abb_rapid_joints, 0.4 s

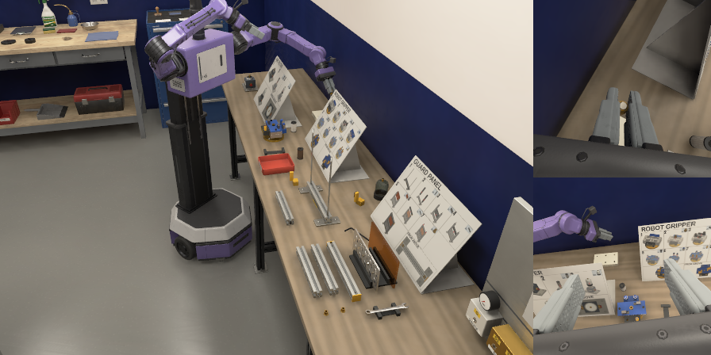R joints 130 39 101 116 86 69 18, 388 48 560, 47 67 -57, 82 -57 0, 94. L joints 142 89 28 102 88 43 -27, 561 434 196, 63 -26 -73, -39 -92 0, 12. Torso joints 815. Base. Camera 1741 -1558 1138, -53 65 -54, 78 63 -2
T_ROB_R: MoveAbsJ [130.1,39.3,100.7,116.4,86.4,68.7,17.6], vmax, fine, tool0;
T_ROB_R: g_MoveTo 94.0;
T_ROB_L: MoveAbsJ [141.8,88.5,27.5,102.3,88.5,43.1,-26.8], vmax, fine, tool0;
T_ROB_L: g_MoveTo 12.3;
Set_torso [814.7];
Set_base [0.0,0.0,0.0];

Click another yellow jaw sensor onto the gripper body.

T_ROB_R: MoveAbsJ [130.1,39.3,100.7,116.5,86.4,68.7,17.6], vmax, fine, tool0;
T_ROB_L: MoveAbsJ [148.4,85.2,33.2,107.6,78.1,55.0,-12.2], vmax, fine, tool0;
T_ROB_L: g_MoveTo 0.3;
Set_base [-0.1,0.0,0.0];
